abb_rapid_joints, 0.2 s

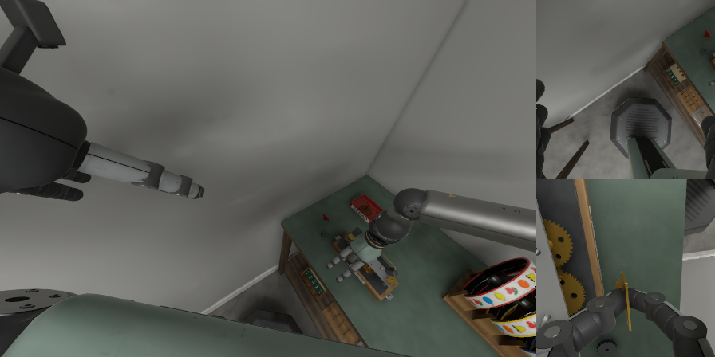R joints 84 57 -111 118 -65 -7 20, 383 -246 94, -9 12 -99, -61 77 15, 0, tips 0 -7 144, 23 91 138, 0 5 146, -23 90 139. L joints 23 132 65 144 -66 67 -82, 243 195 594, 42 0 -91, 0 -100 0, 126, tips 0 76 145, 23 -74 147, 0 -74 147, -23 -74 147. Torso joints 848. Base. Camera 131 12 753, 66 10 -74, 15 -99 0
T_ROB_R: MoveAbsJ [83.6,56.9,-110.6,118.4,-65.1,-6.9,20.1], vmax, fine, tool0;
T_ROB_R: g_MoveTo 0.0;
T_ROB_R: Set_thumb [0.0,-7.0,143.9];
T_ROB_R: Set_index [23.0,91.4,138.4];
T_ROB_R: Set_middle [0.0,5.2,146.3];
T_ROB_R: Set_ring [-23.0,89.9,139.2];
T_ROB_L: MoveAbsJ [22.6,132.3,64.7,144.0,-66.0,67.2,-81.8], vmax, fine, tool0;
T_ROB_L: g_MoveTo 126.1;
T_ROB_L: Set_thumb [0.0,75.7,144.9];
T_ROB_L: Set_index [23.0,-74.1,146.5];
T_ROB_L: Set_middle [0.0,-74.1,146.5];
T_ROB_L: Set_ring [-23.0,-74.1,146.5];
Set_torso [847.6];
Set_base [0.0,0.0,0.0];

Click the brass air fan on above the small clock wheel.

T_ROB_R: MoveAbsJ [87.7,64.1,-111.1,119.6,-67.7,-3.5,14.2], vmax, fine, tool0;
T_ROB_R: Set_thumb [0.0,23.3,122.2];
T_ROB_R: Set_index [23.0,89.4,140.0];
T_ROB_R: Set_middle [0.0,-41.2,104.6];
T_ROB_R: Set_ring [-23.0,85.8,141.9];
T_ROB_L: MoveAbsJ [22.6,132.3,64.6,143.9,-66.1,67.1,-82.0], vmax, fine, tool0;
Set_base [0.0,-0.1,0.0];
